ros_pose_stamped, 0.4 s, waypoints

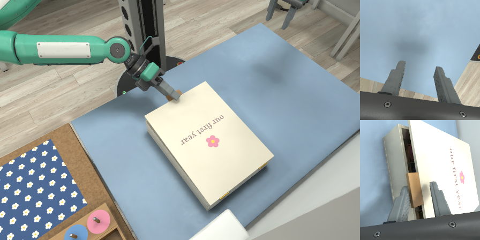R 483 -215 859, 67 43 -60, 66 2 75, 31. L 512 142 1002, 0 0 -100, -98 -18 0, 46. Camera 882 -466 1474, -43 30 -85, 56 83 1
right_pose: {position: {x: 0.4830, y: -0.2154, z: 0.8592}, orientation: {x: 0.560, y: 0.699, z: 0.421, w: 0.145}}
right_gripper: {position: 0.0312}
left_pose: {position: {x: 0.5125, y: 0.1417, z: 1.0019}, orientation: {x: -0.768, y: 0.641, z: -0.002, w: 0.000}}
left_gripper: {position: 0.0461}

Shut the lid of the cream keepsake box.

right_pose: {position: {x: 0.4827, y: -0.2158, z: 0.8486}, orientation: {x: 0.555, y: 0.699, z: 0.428, w: 0.141}}
right_gripper: {position: 0.0311}
left_pose: {position: {x: 0.5124, y: 0.1417, z: 1.0018}, orientation: {x: -0.768, y: 0.641, z: -0.002, w: 0.000}}
